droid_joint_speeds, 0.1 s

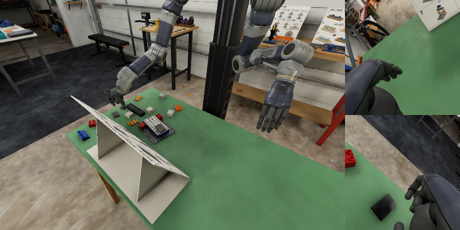R joints 17 28 -38 63 -19 -93 101, 511 -278 37, 0 0 -100, 11 -99 0, 27, tips 15 18 107, 16 77 108, 7 43 74, -10 40 66, -21 39 60. L joints 24 -14 32 125 33 -86 -41, 288 371 165, 0 0 -100, -99 -11 0, 96, tips 15 12 123, 21 -106 124, 4 -106 125, -13 -107 122, -28 -104 102. Torso joints 661. Base. Camera 855 416 563, -58 -51 -63, -65 76 -2

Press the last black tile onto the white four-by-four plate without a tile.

[0.54, -0.35, -0.23, 0.48, -0.13, 0.75, -1.24, 0.69, 0.000, 0.000, 0.000, 0.000, 0.000, 0.000, 0.000, 0.000, 0.000, 0.000, 0.000, 0.000, 0.000, 0.000, 0.000, 0.00, 0.01, 0.00, 0.00, 0.00, 0.00, 0.00, 0.00, 0.000, 0.000, 0.000, 0.000, 0.000, 0.000, 0.000, 0.000, 0.000, 0.000, 0.000, 0.000, 0.000, 0.000, 0.000, -0.001, 0.000, 0.000, 0.00]
